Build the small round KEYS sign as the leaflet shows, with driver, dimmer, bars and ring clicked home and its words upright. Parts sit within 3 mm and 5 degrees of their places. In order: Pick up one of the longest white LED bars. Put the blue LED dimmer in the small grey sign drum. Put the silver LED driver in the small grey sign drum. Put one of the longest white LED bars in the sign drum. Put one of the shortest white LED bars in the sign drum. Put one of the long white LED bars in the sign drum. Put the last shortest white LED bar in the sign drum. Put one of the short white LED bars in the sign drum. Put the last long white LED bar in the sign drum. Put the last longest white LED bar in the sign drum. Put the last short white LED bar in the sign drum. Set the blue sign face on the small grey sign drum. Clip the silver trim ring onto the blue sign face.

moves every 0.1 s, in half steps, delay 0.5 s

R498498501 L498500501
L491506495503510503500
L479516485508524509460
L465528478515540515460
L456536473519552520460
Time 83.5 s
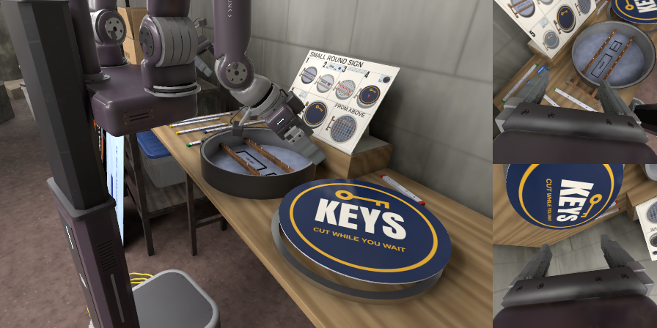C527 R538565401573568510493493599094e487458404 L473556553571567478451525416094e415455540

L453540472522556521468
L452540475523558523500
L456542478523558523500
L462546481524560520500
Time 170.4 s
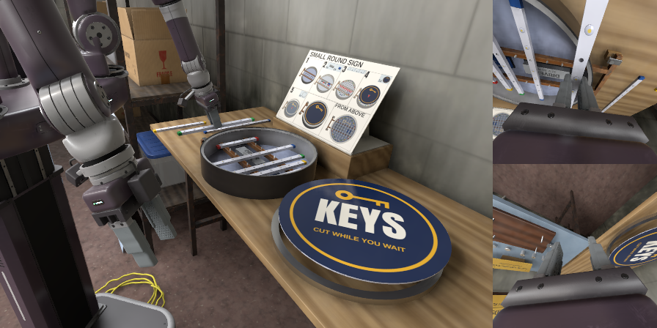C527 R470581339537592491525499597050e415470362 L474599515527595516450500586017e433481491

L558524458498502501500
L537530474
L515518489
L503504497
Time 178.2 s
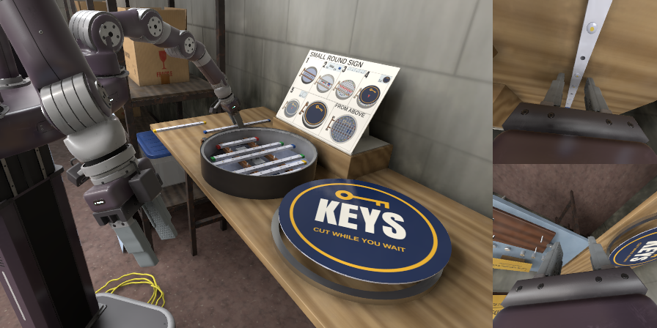C527 R470581340537592491525500597050e415470362 L492628596536591521450500587040e442532538

hold
hold
L497492499
L497464497
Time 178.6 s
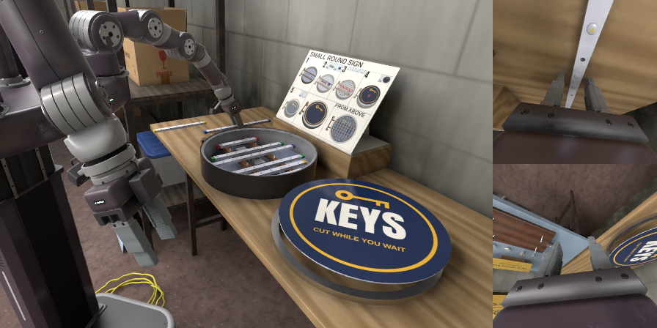C527 R470581340537592491525500597050e415470362 L493629596537591521450500587034e442533538

L498432494
L498406486498496505500
L496394476495492509500
L495392463492490512500
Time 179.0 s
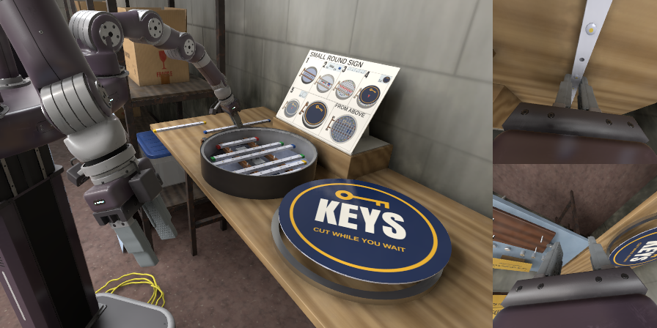C527 R470581340537592491525500597050e415470362 L492629596537591521450501587017e442533538

L492398451490490513500
L485414435491492510500
L480432417494494507500
L473458401
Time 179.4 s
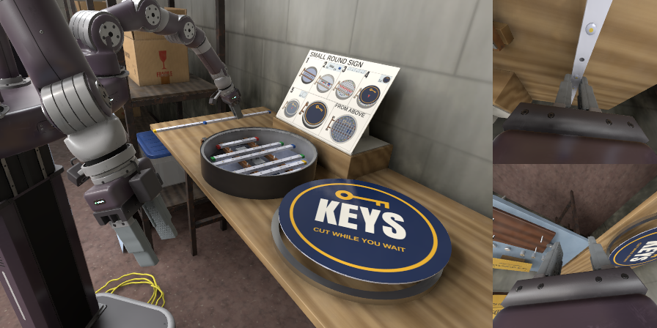C527 R470581340537592491526500597050e415470362 L492614595535591521448500586017e443520538

L470478393
L472490388
L477494388
L485500387
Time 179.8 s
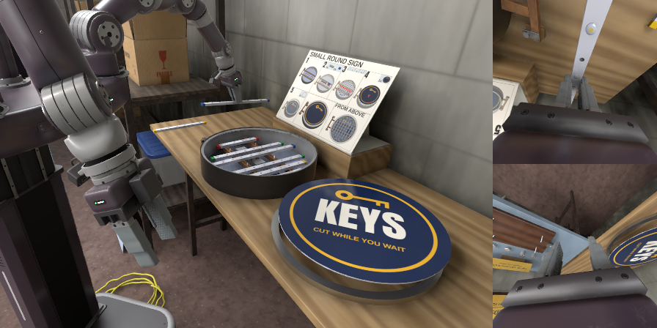C527 R471581340537593491525500597050e415470362 L490595584527594519443500582017e444496533

L493504386
L505506385499502498500
L515508387500504496500
L525512390502506495500
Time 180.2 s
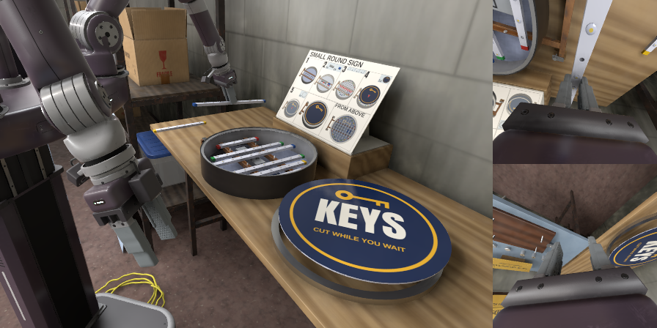C527 R470581340537592491526500597050e415470362 L485591562526595519442500581017e443481522

L532516391502506495500
L536516391502506495500
L536516391501506493500
L536516391501506493500
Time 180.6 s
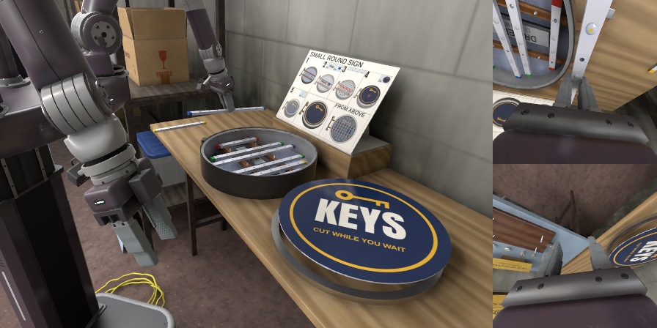C527 R470581340537593491526500597050e415470362 L485592538527594519443500582017e444476509

L537516393501506493500
L537516393502506495500
L535518398502506495500
L527524419500504496500
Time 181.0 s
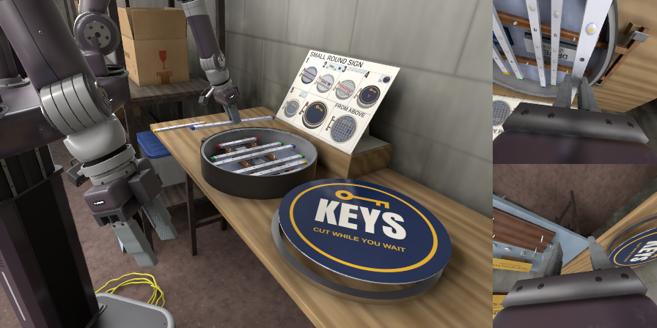C527 R470581340537593491526500597050e415470363 L493597513531593521446499584017e449479491

L518530445e513532464
L508520473e503524481
L502506490499502498500
hold
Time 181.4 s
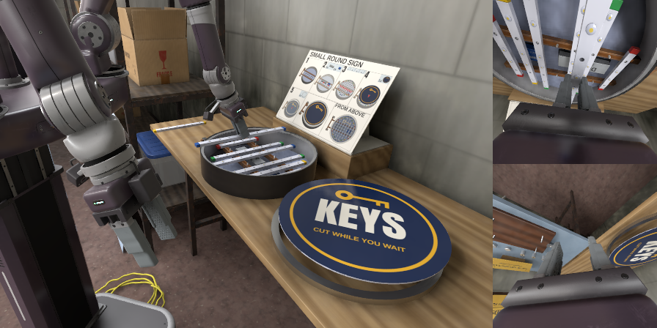C527 R470581340537592491526500597050e415470363 L500600494535591522449499586017e454482481

hold
L498498501
hold
hold
